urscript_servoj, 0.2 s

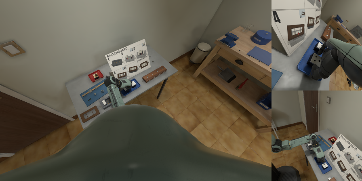R joints -21 12 88 -36 -91 74, 598 77 34, 0 0 -100, 55 -84 0, 30, tips 22 22 129, 22 91 131, 8 52 89, -13 48 79. Torso joints 713. Base. Camera 96 -2 875, 49 -2 -87, -3 -100 0
servoj([-0.3703, 0.2160, 1.5407, -0.6260, -1.5965, 1.2948])
rq_move(188)
set_thumb([0.022, 0.022, 0.129])
set_index([0.022, 0.091, 0.131])
set_middle([0.008, 0.052, 0.089])
set_ring([-0.013, 0.048, 0.079])
set_torso([0.713])
set_base([0.000, 0.000, 0.0000])

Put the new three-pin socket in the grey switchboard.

rq_move(190)
set_thumb([0.022, 0.024, 0.129])
set_index([0.022, 0.089, 0.131])
set_base([0.000, 0.000, -0.0001])
